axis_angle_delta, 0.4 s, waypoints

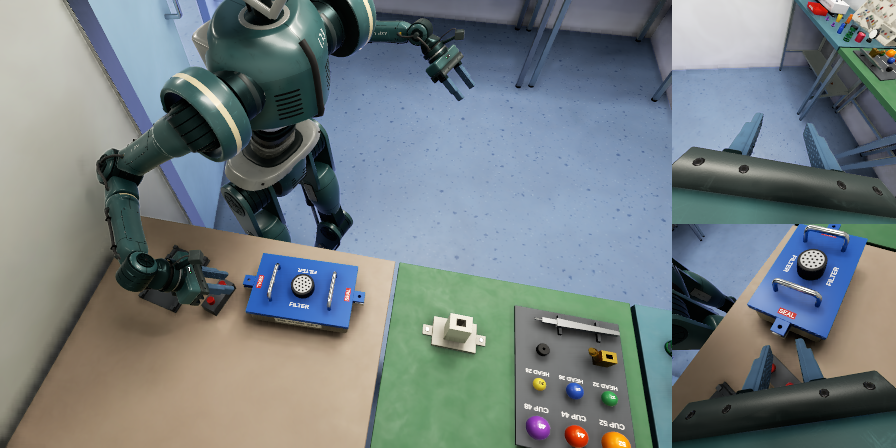R 158 -377 947, 32 56 -76, 90 -43 7, 33. L 307 470 1004, 82 -1 -57, 0 -100 1, 57. Base. Camera 646 -546 1840, -35 42 -83, 79 61 -3

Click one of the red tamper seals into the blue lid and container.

right position: -3.9 -1.1 -1.4; rotation: 0.73 -0.11 -0.67 13.0
left position: 0.0 0.0 0.0
base: 0.0 0.0 0.0
